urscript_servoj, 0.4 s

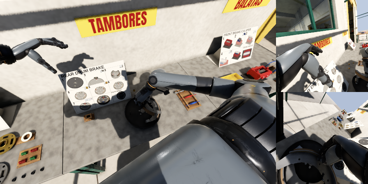R joints 5 67 -31 114 88 -58 -62, 415 -260 143, 1 -5 -100, 6 100 -5, 1, tips 17 37 124, 24 54 124, 6 54 124, -13 42 57. L joints 53 48 -33 90 110 -53 -13, 639 35 469, -12 -62 -78, -60 67 -44, 96, tips 17 13 122, 29 -106 123, 6 -107 125, -18 -107 121. Torso joints 877. Camera 113 -39 783, 51 -31 -81, -52 -85 0
servoj([0.0902, 1.1738, -0.5374, 1.9933, 1.5410, -1.0132, -1.0853]) # right
rq_move(253) # right
set_thumb([0.017, 0.037, 0.124]) # right
set_index([0.024, 0.054, 0.124]) # right
set_middle([0.006, 0.054, 0.124]) # right
set_ring([-0.013, 0.042, 0.057]) # right
servoj([0.9252, 0.8450, -0.5817, 1.5760, 1.9281, -0.9192, -0.2236]) # left
rq_move(0) # left
set_thumb([0.017, 0.013, 0.122]) # left
set_index([0.029, -0.106, 0.123]) # left
set_middle([0.006, -0.107, 0.125]) # left
set_ring([-0.018, -0.107, 0.121]) # left
set_torso([0.877])

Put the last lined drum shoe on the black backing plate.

servoj([0.2173, 1.0045, -0.7111, 2.0385, 1.2621, -1.0215, -0.8182]) # right
rq_move(255) # right
set_thumb([0.021, 0.064, 0.112]) # right
set_index([0.023, 0.041, 0.118]) # right
set_middle([0.006, 0.043, 0.118]) # right
set_ring([-0.013, 0.041, 0.058]) # right
servoj([0.9239, 0.8460, -0.5814, 1.5786, 1.9280, -0.9179, -0.2227]) # left
set_index([0.029, -0.106, 0.124]) # left
